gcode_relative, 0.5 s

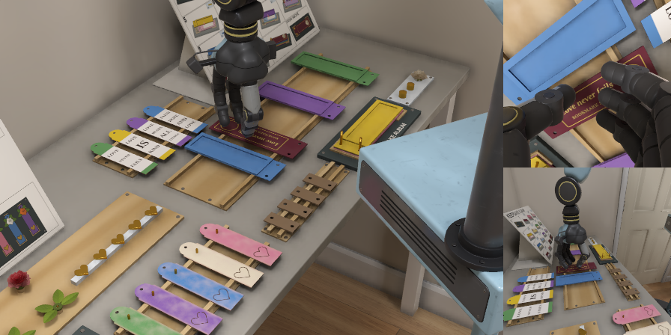R 570 235 60, -1 -1 -100, 100 -9 -1, 24, tips 0 -25 176, 30 23 178, 0 23 178, -30 23 178. Camera -551 718 853, 73 -33 -60, -41 -91 -1

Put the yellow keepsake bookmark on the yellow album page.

G91 G1 X43.7 Y124.9 Z-1.2 A-0.2 B0.0 C-38.1 S21.9
M100 (thumb) 0.0 -3.3 2.1
M100 (index) 0.0 0.6 1.4
M100 (middle) 0.0 0.6 1.3
M100 (ring) 0.0 0.6 1.3
